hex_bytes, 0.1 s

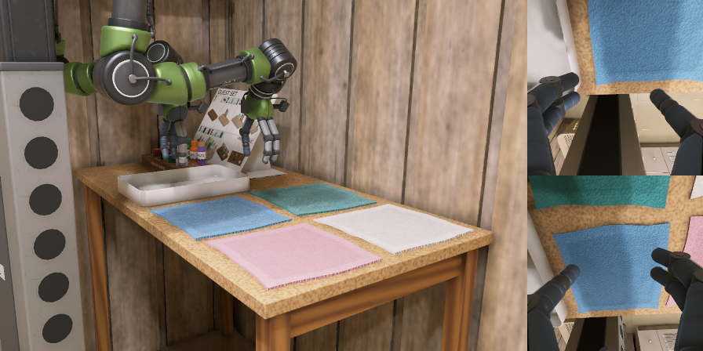R -12 221 1204, 0 100 0, 58 0 -82, 79, tips 0 -49 145, 12 47 147, -12 47 147. L -209 223 1174, 0 100 1, 45 1 -89, 78, tips 0 48 145, 12 -47 146, -12 -47 146. Base. Camera 1167, 0 22 97, 100 -1 0

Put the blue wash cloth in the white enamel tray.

7E97F78488008008008688008108008007EB8008007EB80080B8498467FF8017E07118007EA800800813800800813800800800800
